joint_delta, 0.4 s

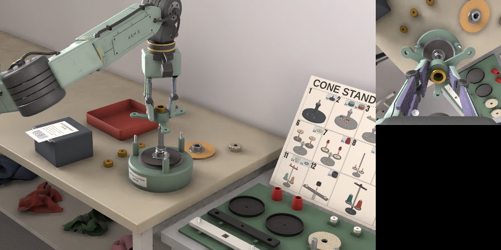R joints 104 110 -71 106 115 -101 -48, 529 -318 982, 0 0 -100, 82 -57 0, 38. Torso joints 591. Base. Camera -433 -1293 1571, 67 62 -42, 69 -73 2

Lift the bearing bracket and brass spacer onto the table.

R401522496424505478530492 B500500500
